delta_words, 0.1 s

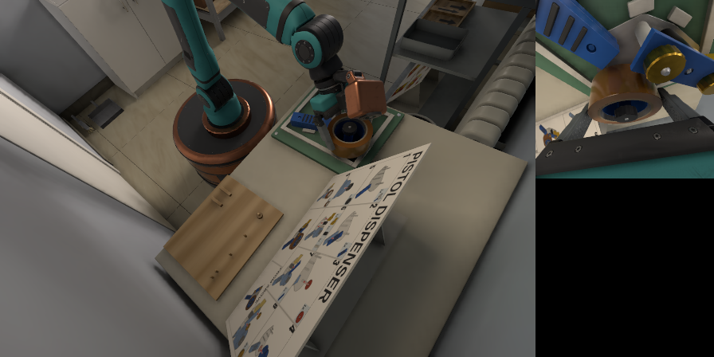R 103 544 402, 29 85 -44, 82 1 57, 107. Camera 605, -17 87 47, 98 19 0

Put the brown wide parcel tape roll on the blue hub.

R down 3 away 1 close 10
